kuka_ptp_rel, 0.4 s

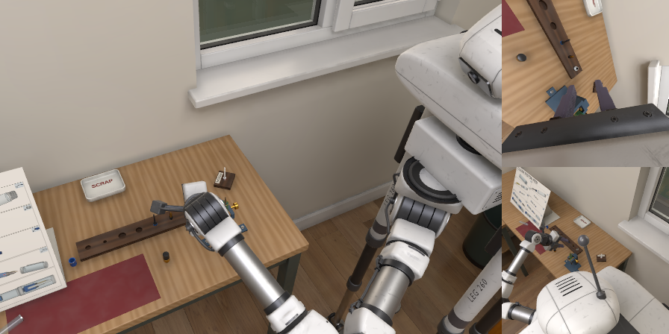R joints -38 80 72 112 74 69 -62, 661 -278 150, -9 -71 -70, -13 -69 72, 36. Torso joints 533. Base. Camera 853 354 931, -34 -62 -71, -90 43 5

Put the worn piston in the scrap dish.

PTP_REL {A1 -3.64, A2 -1.31, A3 -3.08, A4 13.80, A5 9.29, A6 -3.21, A7 29.69}
